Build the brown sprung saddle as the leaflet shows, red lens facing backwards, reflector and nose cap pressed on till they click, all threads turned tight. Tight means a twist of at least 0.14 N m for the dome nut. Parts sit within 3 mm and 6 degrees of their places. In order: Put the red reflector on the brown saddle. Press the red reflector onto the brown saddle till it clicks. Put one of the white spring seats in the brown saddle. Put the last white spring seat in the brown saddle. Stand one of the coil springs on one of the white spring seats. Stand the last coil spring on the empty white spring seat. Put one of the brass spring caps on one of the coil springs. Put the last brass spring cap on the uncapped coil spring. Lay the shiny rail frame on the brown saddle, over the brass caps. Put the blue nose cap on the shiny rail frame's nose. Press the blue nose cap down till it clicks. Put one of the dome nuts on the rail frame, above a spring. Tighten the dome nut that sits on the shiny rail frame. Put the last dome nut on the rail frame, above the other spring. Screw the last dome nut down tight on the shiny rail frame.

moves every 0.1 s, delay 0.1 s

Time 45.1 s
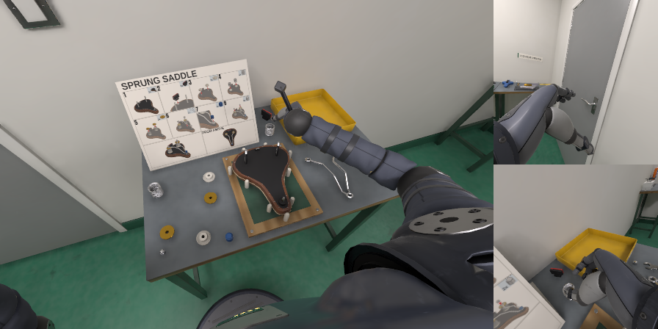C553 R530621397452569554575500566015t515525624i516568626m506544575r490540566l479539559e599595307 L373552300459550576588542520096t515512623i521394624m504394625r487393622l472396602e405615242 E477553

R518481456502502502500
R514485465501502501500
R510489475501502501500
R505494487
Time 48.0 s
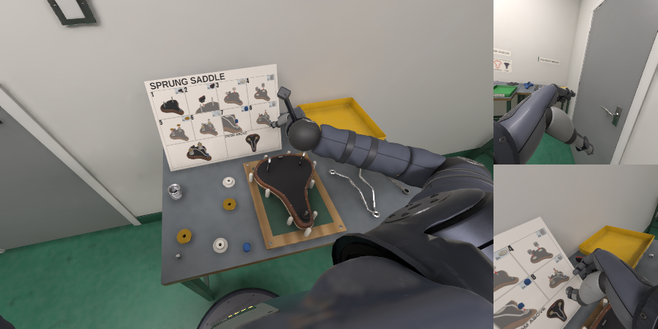C553 R510614384444567549565500576015t515525624i516568626m506544575r490540566l479539559e597587318 L363552277446550568584542535096t515512623i521394624m504394625r487393622l472396602e404615226 E467553

E430503
hold
hold
hold
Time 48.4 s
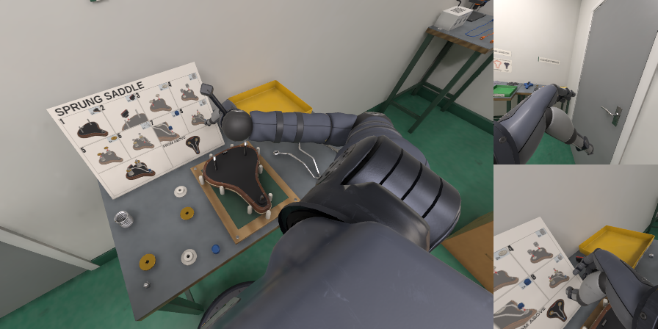C553 R467614381432567531541500591015t515525624i516568626m506544575r490540566l479539559e569587342 L355551237429550550571542557096t515512623i521394624m504394625r487393622l472396602e410615200 E451553

hold
hold
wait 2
R501501507501493496500t500492500i499508500
R501503515503487492500t500484500i499516500
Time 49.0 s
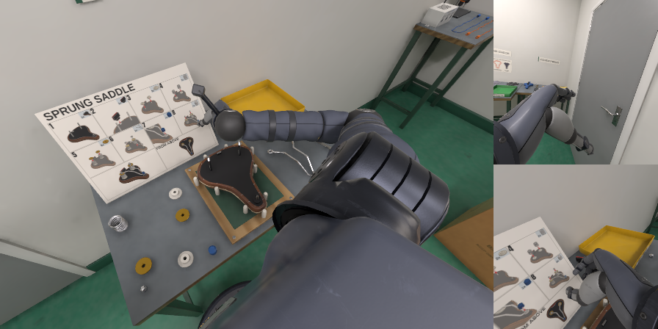C554 R465614381432567529539500592016t515525624i516568626m506544575r490540566l479539559e569585343 L355552235429550550570542558096t515512623i521394624m504394625r487393622l472396602e410615198 E450553

R502504518504485491500t500484500i499516500
R502504518503484491500t500490500
R502503518503484490500
R502502517504484490500
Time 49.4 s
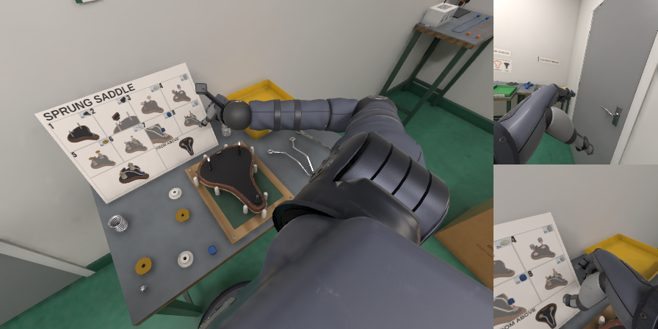C554 R466616389436575517516491598040t515509624i514585626m506544575r490540566l479539559e572576345 L355551235429550550570542558096t515512623i521394624m504394625r487393622l472396602e410615198 E450553

R502503517504484491500
R501503518503485491500
R501503518503485490500
R501504517504484490500
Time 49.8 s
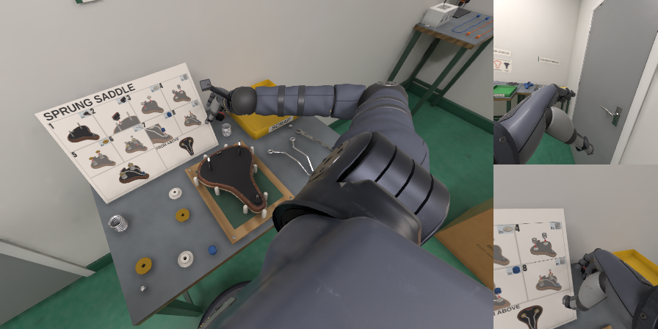C554 R467617396445583508491485599041t515508624i514585626m506544575r490540566l479539559e573571347 L355551235429550550570542558096t515512623i521394624m504394625r487393622l472396602e410615198 E450553

R501504517504484491500
R501503517504484491500
R501503517504485490500
R501504516504485490500
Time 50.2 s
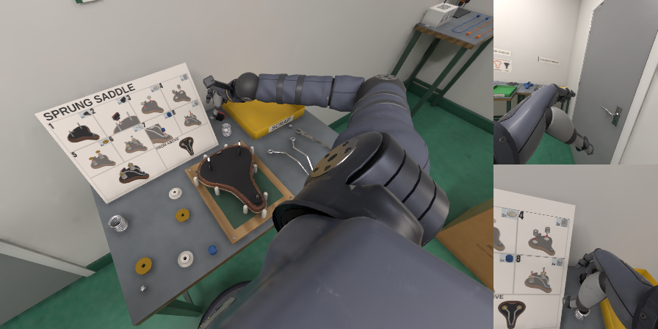C554 R468619403456590500466483592041t515508624i514585626m506544575r490540566l479539559e570569349 L355551235429550550570542558096t515512623i521394624m504394625r487393622l472396602e410615198 E450553

R501504516504484490500
R501504517503484490500
R501504517503484490500
R500504516504484491500
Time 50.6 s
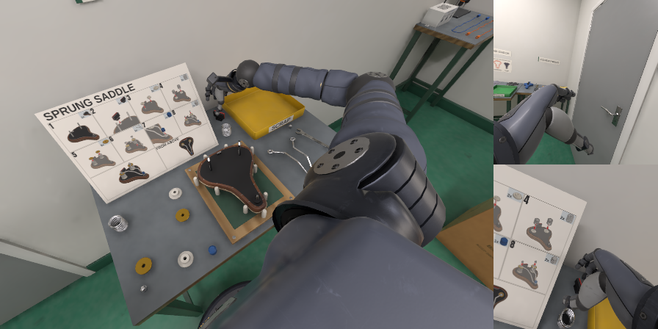C554 R469621410470595496443486581041t515508624i514585626m506544575r490540566l479539559e564570351 L355551235429550550570542558096t515512623i521394624m504394625r487393622l472396602e410615198 E450553

R500504516504484491500
R501504516504484490500
R501504516504484490500
R501506516504484490500
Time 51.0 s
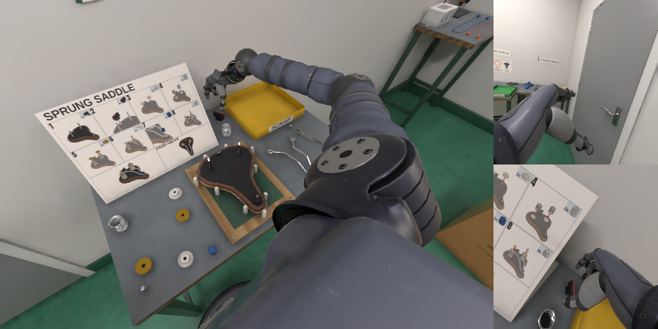C554 R469623417485599496424491564041t515508624i514585626m506544575r490540566l479539559e555573354 L355551235429550550570542558096t515512623i521394624m504394625r487393622l472396602e410615198 E450553

R500511516504484490500
R500517515504485491500
R500521510503490494500
R501521504502495497500
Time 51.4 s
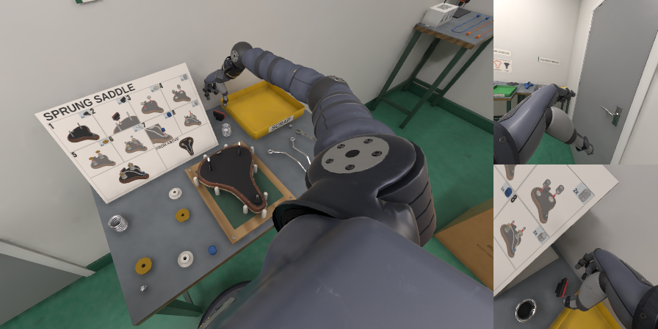C554 R470629424498600499411499546041t515508624i514585626m506544575r490540566l479539559e544576356 L355552235429550550570542558096t515512623i521394624m504394625r487393622l472396602e410615198 E450553

R501514501
hold
hold
hold
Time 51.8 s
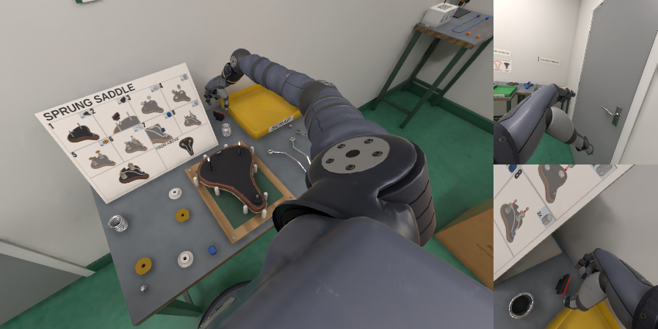C554 R470634425500600500410500543041t515508624i514585626m506544575r490540566l479539559e542577355 L355551235429550550570542558096t515512623i521394624m504394625r487393622l472396602e410615198 E450553

R501510499500501500500
R501521499500502500500
R501522499500502500500
R501517499500502500500
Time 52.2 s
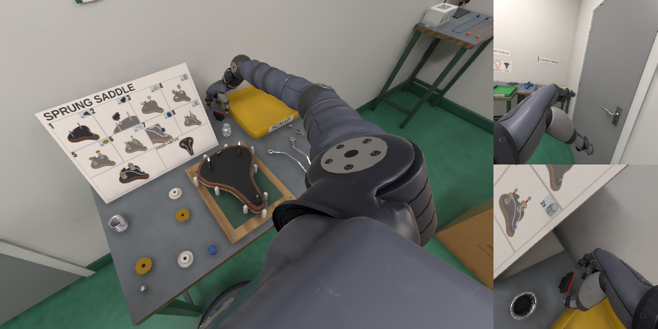C554 R470640424500600500411500545041t515508624i514585626m506544575r490540566l479539559e541580354 L355551235429550550570542558096t515512623i521394624m504394625r487393622l472396602e410615198 E450553

R500514499
R500511499
R500506500
R500502500
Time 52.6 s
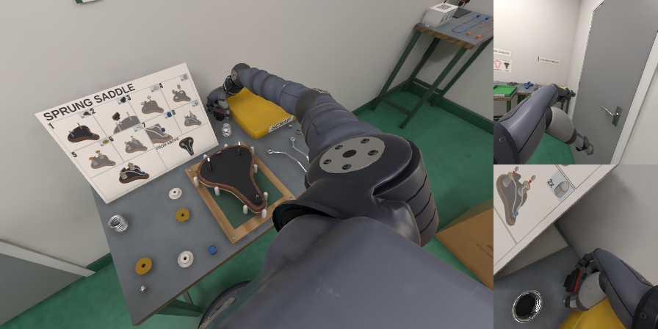C554 R471645424500600500411500546041t515508624i514585626m506544575r490540566l479539559e540582354 L355552235429550550570542558096t515512623i521394624m504394625r487393622l472396602e410615198 E450553

hold
Rt500505500i500498500
Ri500497500
Rt500505500
Rt500504500i500497500
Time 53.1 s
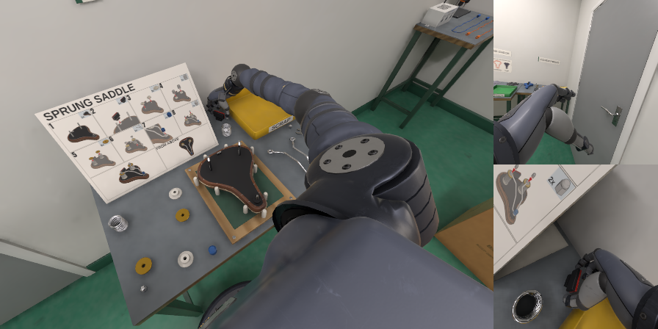C554 R470645424500600500411500546036t515512624i515583626m506544575r490540566l479539559e540582354 L355551235429550550570542558096t515512623i521394624m504394625r487393622l472396602e410615198 E450553

Ri500497500
Rt500503500i500496500
Rt500503500i500495500
Rt500504500i500494500
Rt501500500i500498500
Rt501508499i501492499m500500498r500500498l500500499
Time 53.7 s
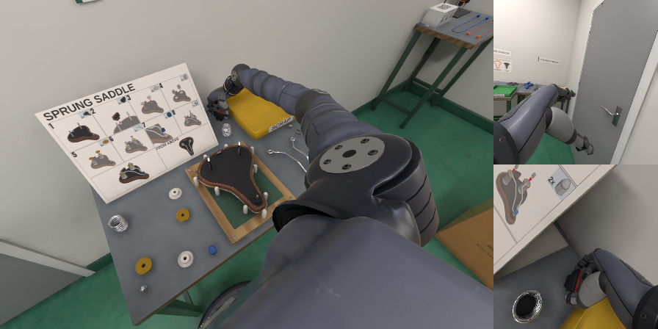C554 R470645424500600500411500546030t515516625i514578626m506544575r490540566l479539559e540582354 L355551235429550550570542558096t515512623i521394624m504394625r487393622l472396602e410615198 E450553

Rt501516497i502484497m500500497r500500497l500500497
Rt501521496i502480496m500500497l501500497
R500499500i502481496m500500497r500500497
R500493500t501522496i502479496m500500497r500500497l501501497
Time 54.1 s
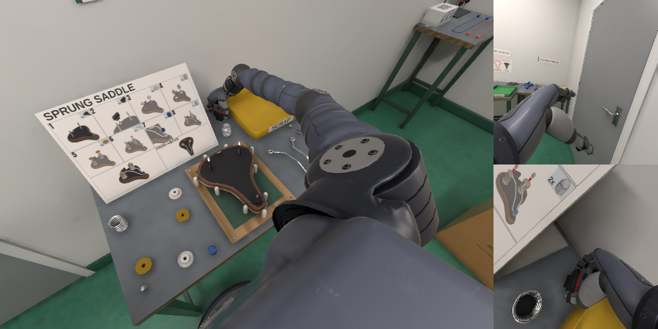C554 R470645424500600500411500546028t515517624i515577625m506544571r490540564l479539557e540582354 L355552235429550550570542558096t515512623i521394624m504394625r487393622l472396602e410615198 E450553

R500486500m500500497r500500497
R500481500m500500497r500500497l500500498
R500479500m500500497r500500497l500500498e507488504
R500486500e505490503
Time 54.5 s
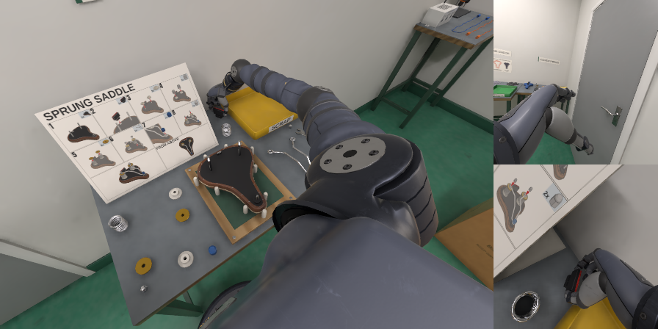C554 R470639424500600500411500546027t515518625i514577625m506544568r490540560l479539554e543578355 L355551235429550550570542558096t515512623i521394624m504394625r487393622l472396602e410615199 E450553

Rm500500497r500501498l500501498e501497501
hold
hold
R508496488500493500500m500501498r499501499l500501499
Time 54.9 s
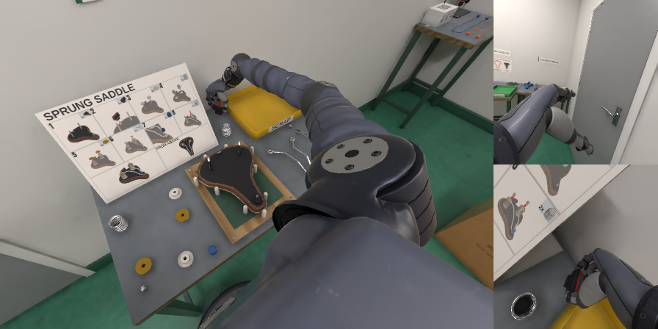C554 R470637424500600500411500546027t515518625i514577626m506544564r491541558l479540552e543578355 L355552235429550550570542558096t515512623i521394624m504394625r487393622l472396602e410615198 E450553

R516492477500487500500
R521490471500484500500
R519490469500483500500r500501499l500501500
R516490469500482500500
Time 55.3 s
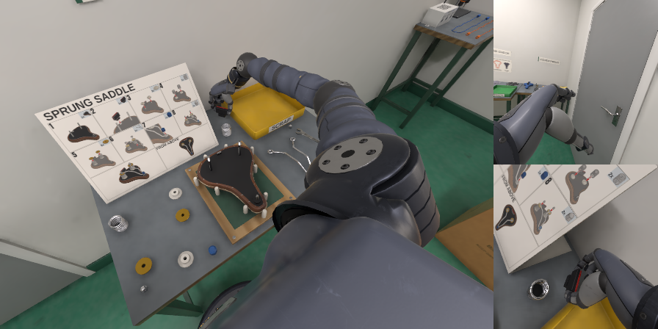C554 R477634415500600500404500529028t515518625i514577626m506545563r490541557l478541551e556575353 L355551235429550550570542558096t515512623i521394624m504394625r487393622l472396602e410615198 E450553

R513490469500482500500
R510490468500482499500
R507490468500482499500
R504490468499483500500
